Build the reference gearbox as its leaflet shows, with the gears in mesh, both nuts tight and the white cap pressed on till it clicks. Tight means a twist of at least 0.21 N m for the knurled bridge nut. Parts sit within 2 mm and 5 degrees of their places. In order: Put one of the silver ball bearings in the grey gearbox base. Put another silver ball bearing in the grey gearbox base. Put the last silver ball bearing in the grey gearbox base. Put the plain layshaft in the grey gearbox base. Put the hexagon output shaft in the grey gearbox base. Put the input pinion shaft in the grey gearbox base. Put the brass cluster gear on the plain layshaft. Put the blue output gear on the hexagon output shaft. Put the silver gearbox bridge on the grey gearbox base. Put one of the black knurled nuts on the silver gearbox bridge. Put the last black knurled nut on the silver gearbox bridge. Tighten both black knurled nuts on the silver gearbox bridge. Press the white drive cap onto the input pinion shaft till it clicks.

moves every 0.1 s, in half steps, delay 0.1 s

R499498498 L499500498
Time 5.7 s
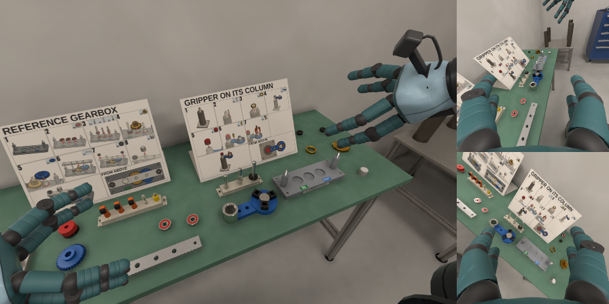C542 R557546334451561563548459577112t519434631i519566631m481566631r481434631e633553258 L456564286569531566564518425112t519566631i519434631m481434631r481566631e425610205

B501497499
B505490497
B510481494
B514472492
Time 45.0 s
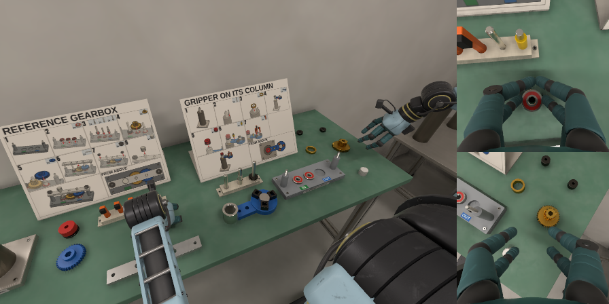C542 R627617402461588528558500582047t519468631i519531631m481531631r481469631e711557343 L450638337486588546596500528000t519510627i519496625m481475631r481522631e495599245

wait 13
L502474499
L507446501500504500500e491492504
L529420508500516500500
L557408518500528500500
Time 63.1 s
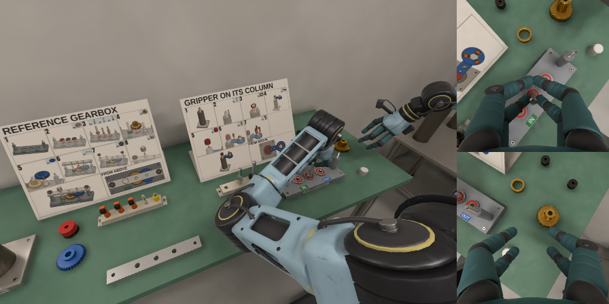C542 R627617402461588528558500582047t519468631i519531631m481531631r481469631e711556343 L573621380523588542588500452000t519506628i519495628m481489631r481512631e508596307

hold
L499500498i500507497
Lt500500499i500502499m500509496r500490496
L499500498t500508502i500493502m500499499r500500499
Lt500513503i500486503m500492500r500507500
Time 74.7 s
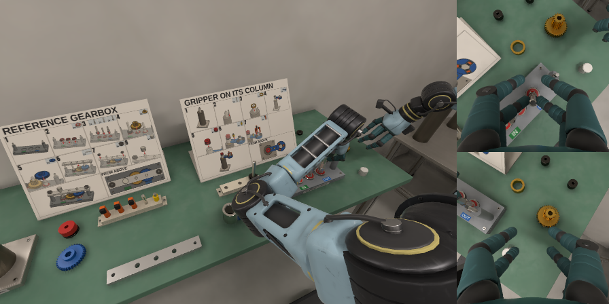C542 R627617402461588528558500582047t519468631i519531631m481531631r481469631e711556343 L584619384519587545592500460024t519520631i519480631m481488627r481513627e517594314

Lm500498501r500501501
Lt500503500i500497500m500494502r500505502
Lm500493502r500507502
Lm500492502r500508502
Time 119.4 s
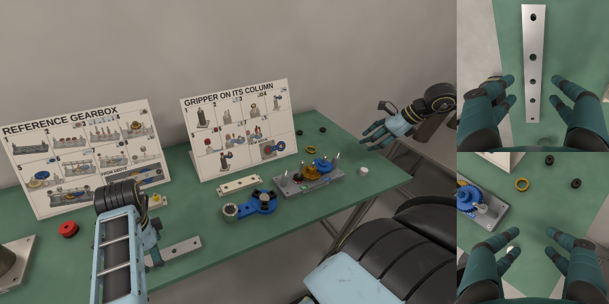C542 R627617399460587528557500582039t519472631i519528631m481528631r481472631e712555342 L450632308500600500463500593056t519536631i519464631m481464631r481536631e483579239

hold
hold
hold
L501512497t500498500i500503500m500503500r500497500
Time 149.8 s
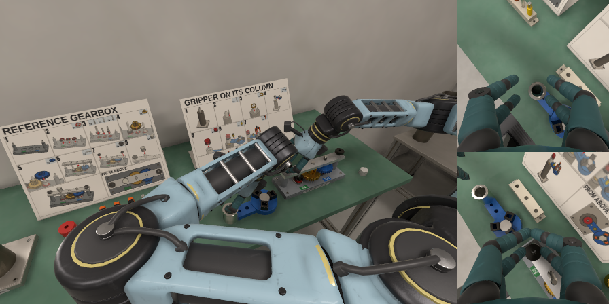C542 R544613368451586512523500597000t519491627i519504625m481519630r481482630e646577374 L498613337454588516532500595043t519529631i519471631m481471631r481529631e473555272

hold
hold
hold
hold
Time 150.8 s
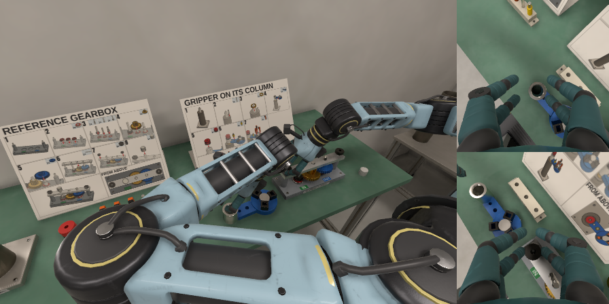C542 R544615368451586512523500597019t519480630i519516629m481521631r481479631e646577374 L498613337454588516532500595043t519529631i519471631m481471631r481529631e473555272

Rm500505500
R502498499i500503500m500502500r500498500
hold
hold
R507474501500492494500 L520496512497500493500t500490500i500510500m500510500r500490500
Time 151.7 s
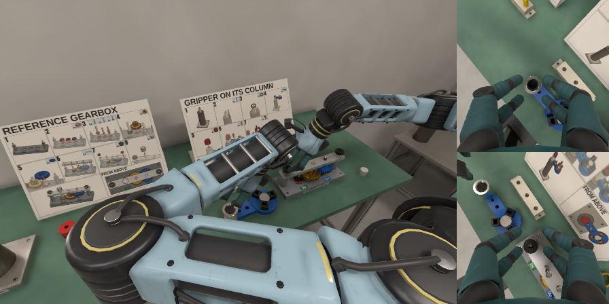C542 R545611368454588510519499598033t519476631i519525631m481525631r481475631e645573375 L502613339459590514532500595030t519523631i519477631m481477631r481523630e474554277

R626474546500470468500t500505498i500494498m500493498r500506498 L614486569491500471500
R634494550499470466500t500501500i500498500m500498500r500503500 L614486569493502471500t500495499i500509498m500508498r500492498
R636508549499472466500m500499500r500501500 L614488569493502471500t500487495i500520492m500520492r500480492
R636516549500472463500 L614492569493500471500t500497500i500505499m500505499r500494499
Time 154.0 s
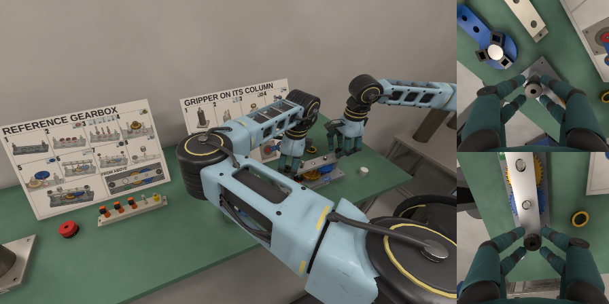C542 R596618387501600500476500597022t519481631i519519631m481519631r481481631e671567374 L547618367500600500532500595022t519519631i519481631m481481631r481519631e492560313

R501498497500462500500t500504499i500495499m500495499r500504499 L499498498500412500500t500496499i500505499m500505499r500495499
R501498497500446500500t500503500i500497500m500497500r500503500 L499498498500378500500t500497500i500503500m500503500r500497500e500500500
R499498498500442500500t500503499i500496499m500496499r500504499 L499500498500366500500t500496499i500505499m500504499r500495499
R499498498500438500500t500499500i500501500m500501500r500499500 L500500500500362500500t499500500i500499500m500499500r500501500
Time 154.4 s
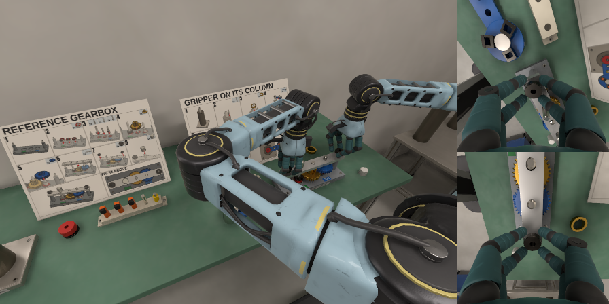C542 R596618387501600500460500592015t519484631i519516630m481516631r481484630e671567374 L547617367500600500496500600016t519516631i519484631m481484630r481516631e492560312

R499498498500438500500t500499500i500500501m500500501r500500501 L502498499500360500500t499500500i500500501m500500501r500500501
R499498498500438500500i500501501m500501501 L502498499500360500500t500501501i500499501r500501501
R499498498500440500500 L501498497500360500500
R499498498500440500500 L499500498499360498500
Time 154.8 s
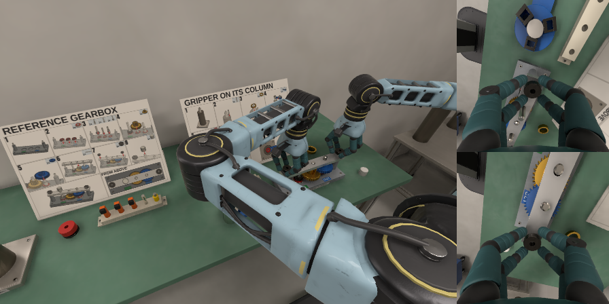C542 R596618387501600500431500573015t519484631i519516631m481516631r481484631e671566374 L547617367500600501427500568016t518516631i519484631m481484631r481516631e493561313

R499498498500438500500t500505500i500495500m500495500r500505500 L499500498499360498500t500494500i500506500m500506500r500494500
R501500497500438500500r500506500 L499498498499360498500
R501500497500442500500t500505500i500495500m500494500 L499498498500366500500t500494500i500506500m500506500r500494500e500500500
R501500497500458500500t500505500i500495500m500494500r500506500 L499500498500402500500t500494500i500506500m500506500r500494500
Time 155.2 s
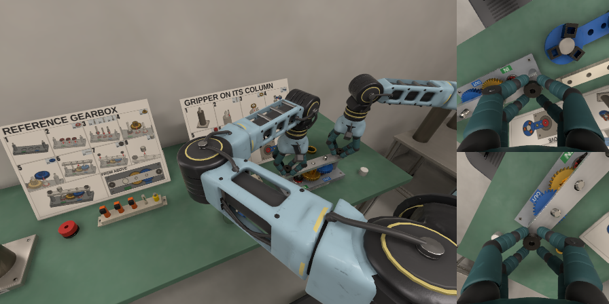C542 R596617387501600500411500545010t519487631i519513631m481513631r481487631e671566374 L547617367500600500400500496008t518512632i519488631m481488631r481512631e493562312

R499498498500484500500t500505500i500495500m500494500r500500499 L499500498500452500500t500494500i500506500m500506500r500494500
R499498498500538500500t500505500i500495500m500494500r500500499 L499500498500524500500t500498499i500502499m500502499r500498499
R499498498500588500500t500502500i500499500m500498499r500504499 L499500498500584500500t500496497i500505497m500506496r500495497
R499500498500624500500t500503499i500495498m500494497r500509498 L499500498500624500500t500494498i500508497m500508497r500493497
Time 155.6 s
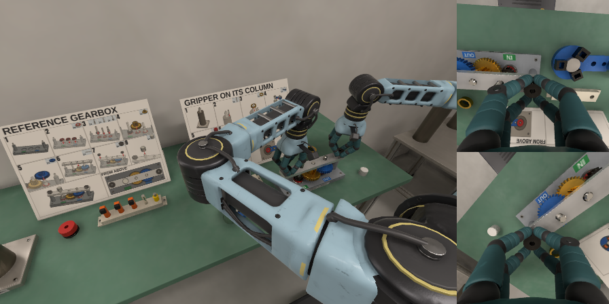C542 R596617387500600500406500534000t519492631i519508631m481508632r481488632e671565374 L547617367500600500408500461000t519508632i519492632m481491632r481508632e493562312

R499500498500642500500t500502498 L499498498500642500500i500509497
R499498498501648502500t500504498i500495498m500493497r500508498 L499498498500646500500t500495499i500508498
R499498498501648502500 L499498498500648500500
R499498496502648499500 L499500498502648499500
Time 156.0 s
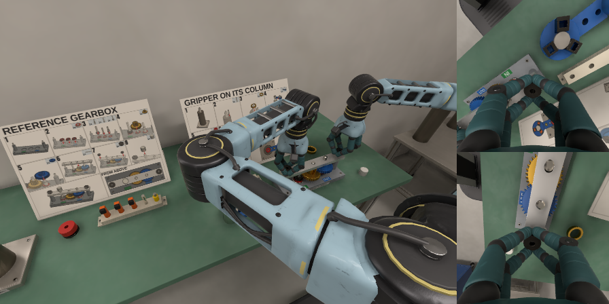C542 R596618387500600500453500588000t519492631i519506631m481508631r481492631e671567374 L547617367500600500405500533000t519506631i519492632m481493631r481507631e493561313

R499498496500648500500 L499500498502650499500
R499498496500650500500 L499500498502650499500
R499500496500650500500 L499500498501650502500
R497500497502650499500 L499500498501650502500
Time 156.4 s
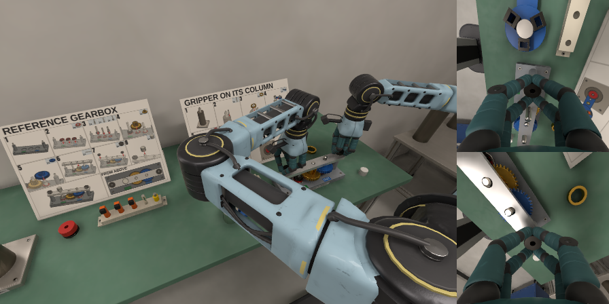C542 R596618387500600500534500594000t519493631i519506631m481508632r481493631e671569373 L547618367501600500461500592000t519505631i519492632m481493631r481507631e493561313

R497498499502650499500 L499500496500648500500
R497498497502650499500i500495498 L499500498502648499500
R497498497500648500500 L497500499502650499500
R497500497500648500500 L497500499502650499500e497488499
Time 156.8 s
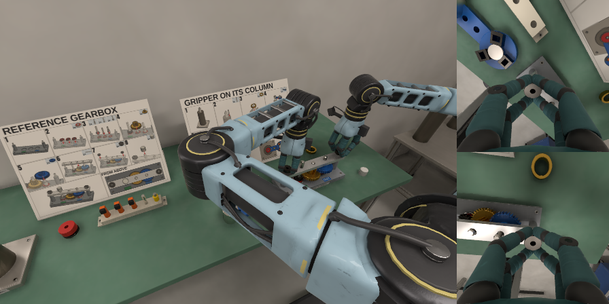C542 R596618387500600500593500537000t519493631i519507631m481508632r481493631e671571373 L547618367500600500542500591000t519506631i519492632m481494631r481507631e493560313

R499500498500648500500e497506499 L497500499500650500500
R499500498502650499500 L497500499500648500500
R499498496502650499500 L497500499500648500500
R497498497500650500500 L497500499502650499500
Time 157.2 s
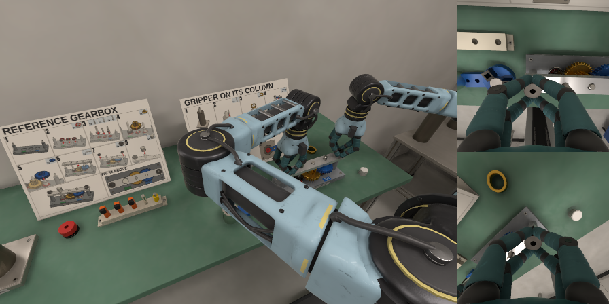C542 R596618387500600500590500457000t519493631i519507631m481508632r481494631e671572373 L547618367500600500596500530000t519506631i519492632m481494631r481507631e493558313

R497500497500650500500 L499500498502650499500
R497500497500648500500 L499500498500650500500
R497500497500648500500 L499500498500650500500
R497498497500648500500 L497500499500650500500
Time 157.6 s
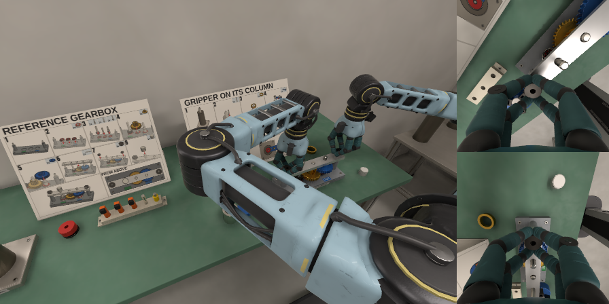C542 R596618387500600500528500404000t519493631i519507631m481508632r481494631e670574372 L547618367500600500586500449000t519506631i519492632m481494631r481508631e492558313

R497498497500650500500 L499500498500648500500
R497500499500650500500 L499500498500648500500
R497500499500650500500 L499500498500648500500
R497500499500650500500 L499500498500650500500
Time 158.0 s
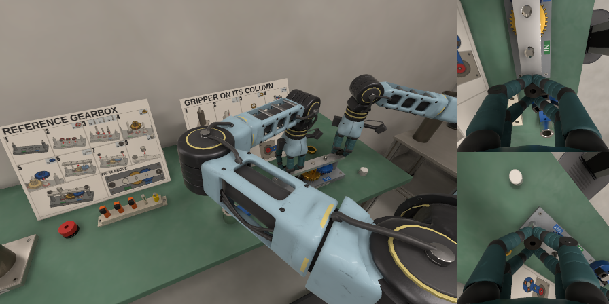C542 R596618387500600500447500415000t519493631i519506631m481508631r481493631e670577371 L547618367500600500520500402000t519506631i519492632m481494631r481508631e493557313

R497500499500640500500i500496498 L499500498500642500500
R497498499500598500500t499501499i500499499m500497498r500502498 L499500498500598500500t499500499i500504497m500502498r500497498
R497498499500548500500t499496500i500505500m500503499r500496499 L499500498500548500500t499506499i500497498m500495499r500503499
Rt500493500i500509500m500508500r500492500 Lt499509500i500493499m500491500r500507500
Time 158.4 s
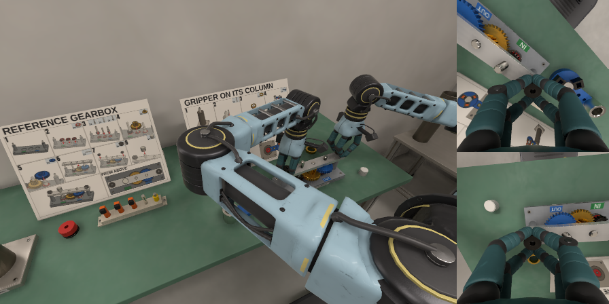C542 R596618387500600500403500475000t519492631i519506631m481507631r481493631e669580370 L547618367500600500446500416000t519506631i519492632m481494631r481508631e493557313

R499498498t500493500i500510500m500508500r500492500 Lt499509500i500492500m500491500r500508500
Rt500494500i500509500r500492500 L499498498t500507500i500493500m500492500r500507500
Ri500504500r500496500 Lt500503500i500497500m500497500r500503500
Rt500499500i500501500r500499500
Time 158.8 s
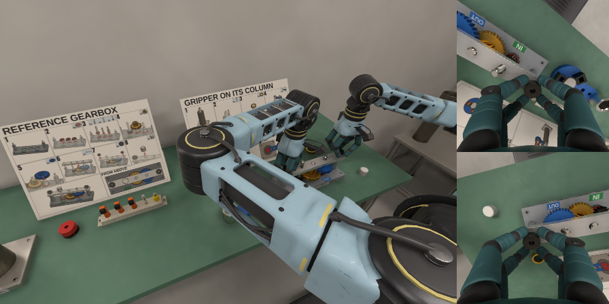C542 R596618387500600500402500482014t519485631i519515631m481515631r481485631e669580370 L546618367500600500441500419015t518515631i519485631m481485631r481515631e493557313

Rt500501500 Lt500499500
Rr500501500
R499500498500492500500 L499500498500492500500
R499500498500454500500 L499500498500454500500
R499500498500410500500 L501498497500408500500e500500500
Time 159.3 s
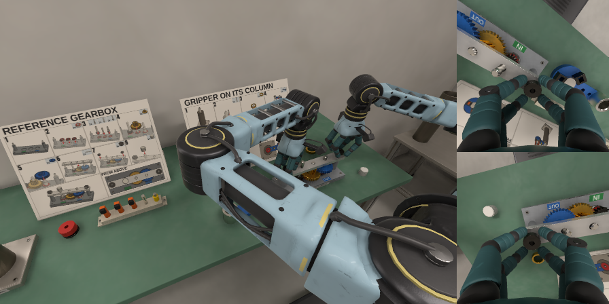C542 R596618387500600500402500481016t519484631i519516631m481516631r481484631e669580370 L546618367500600500441500419016t518516631i519484631m481484631r481516631e493557313

R501498497500376500500 L501498497500376500500
R501498497500360500500 L501498497500360500500
R501498497500356500500 L501500497500354500500
R499498498500354500500 L499500498500352500500
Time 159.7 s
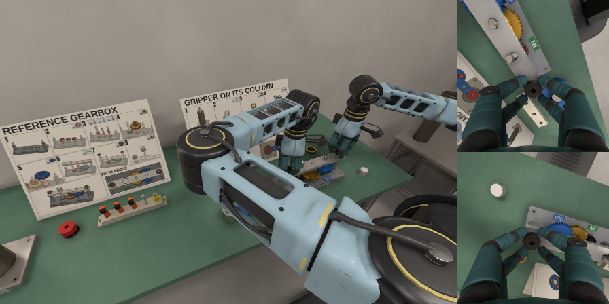C542 R596618387500600500429500430016t519485631i519516631m481516631r481484631e669578371 L547618367500600500496500400016t518515631i519484631m481484631r481516631e493557313

R499498498500354500500 L499500498500352500500e500500500
R501498497500354500500 L499498498502352499500
R501500497500354500500 L501498497502352499500
R501498497500354500500 L501498497500352500500
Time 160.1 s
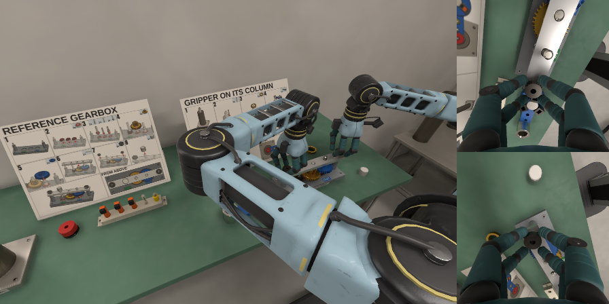C542 R596618387500600500503500400016t519485631i519516631m481516631r481484631e670575372 L546618367500600500571500430016t518515631i519484631m481484631r481516631e493557313

R501498497500354500500 L501500497500352500500
R500498500500354500500 L499500498500352500500
R500500500500352500500 L499500498500352500500
R499500498500352500500 L501498497500352500500
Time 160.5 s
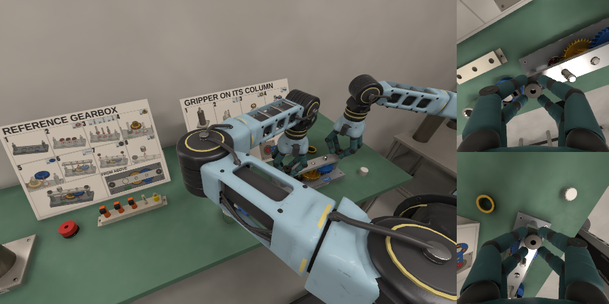C542 R596618387501600500575499434016t519485631i519516631m481516631r481484631e670573373 L547618367500600500600500505016t518515631i519484631m481484631r481516631e492558313

R501498497500354500500 L501498497500352500500
R501498497498354501500 L501498497500352500500e500502500
R501498497498354501500 L500500496500354500500
R499498498498354501500 L501500497500352500500
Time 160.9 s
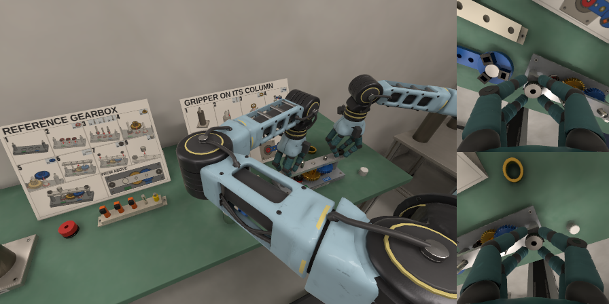C542 R596618387501600500600499500015t519485631i519516631m481516631r481484631e671571373 L547618367500600500571500570016t518515631i519484631m481484631r481516631e492559313

R499498498501354502500 L501500497498352501500
R501500497501352502500 L499498498498352501500
R501500497500352500500 L499498498500352500500
R501498497500354500500 L501498497500352500500
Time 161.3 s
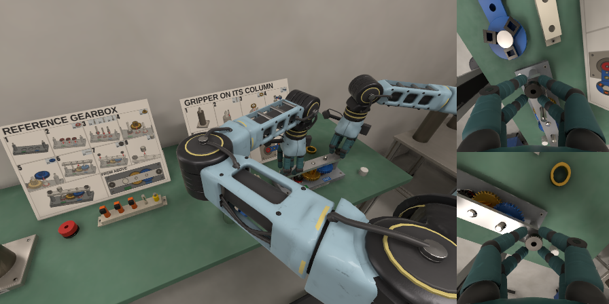C542 R596618387500600500560500580015t519485631i519516631m481516631r481484631e671569373 L547618367500600500486500599016t518515631i519484631m481484631r481516631e493560313

R499498498500354500500 L501500497500352500500e500502500
R499498498500354500500 L501500497500352500500
R500498500500354500500 L499500498500352500500
R502498499500354500500t500505500i500496500m500495500r500505500 L499500498500352500500t500496500i500505500m500505500r500495500
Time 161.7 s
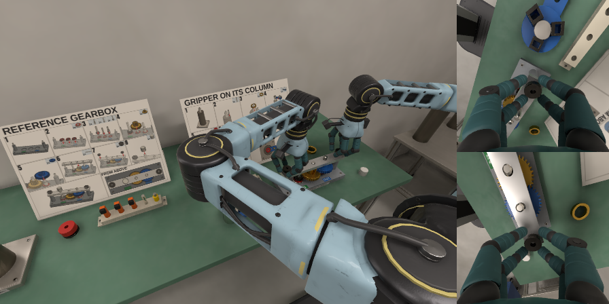C542 R596618387500600500482500598015t519485631i519516631m481516631r481484631e671568374 L547618367500600500417500556016t518515631i519484631m481484631r481516631e493561313

R501500497500354500500 L499500498500352500500
R501500497500360500500t500505500m500495500 L501498497500360500500t500496500i500505500r500495500
R499498498500398500500t500505500i500496500m500495500r500505500 L501498497500400500500t500496500i500505500m500505500r500495500
R499498498499450498500t500505500i500496500m500495500r500500499 L501498497500450500500t500496500i500505500m500505500r500495500
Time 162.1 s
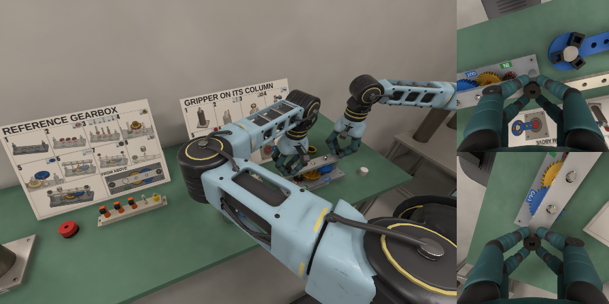C542 R596618387500600500416500555008t519489631i519513631m481512631r481488631e672566374 L547618367500600500403500478008t518512631i519488631m481488631r481511631e493562313

R499500498499522498500t500505500m500495500 L499500498499524498500t500496500i500505500m500505500r500499500
R499500498500584500500t500504500i500496501m500499500r500499500 L499500498499584498500t500495500i500505500m500505500r500501500
R499500498500624500500i500496500 L499500498500624500500t500499500i500502499m500502499r500498499
R501498497500642500500i500496500m500501499 L499500496502640499500t500498498i500506497m500505497r500492497
